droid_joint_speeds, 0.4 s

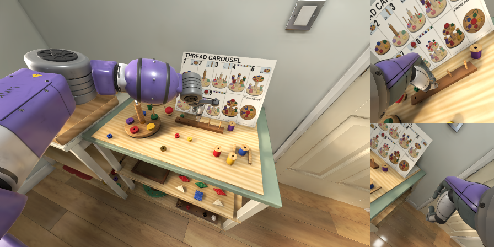R joints 102 72 -43 105 -102 83 -161, 534 -345 231, 0 0 -100, 99 17 0, 12, tips 17 28 106, 18 66 108, 6 43 74, -10 40 66. L joints 127 36 -106 96 56 -61 73, 624 113 64, -1 0 -100, -100 0 1, 0, tips 15 -35 125, 17 -52 126, 6 -44 73, -10 -40 65. Torso joints 331. Base. Head 20 43. Camera 190 28 436, 69 24 -68, 33 -94 0

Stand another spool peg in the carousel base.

[0.01, 0.00, 0.00, 0.00, 0.00, 0.01, 0.00, 0.87, 0.000, 0.000, 0.000, 0.000, 0.000, 0.000, 0.000, 0.000, 0.000, 0.000, 0.000, 0.000, 0.05, -0.02, -0.05, -0.03, 0.04, 0.03, 0.00, 1.00, 0.000, 0.000, 0.000, -0.001, -0.002, 0.001, 0.000, 0.000, 0.000, 0.000, 0.000, 0.000, -0.002, 0.000, 0.000, 0.000, 0.00, 0.00]
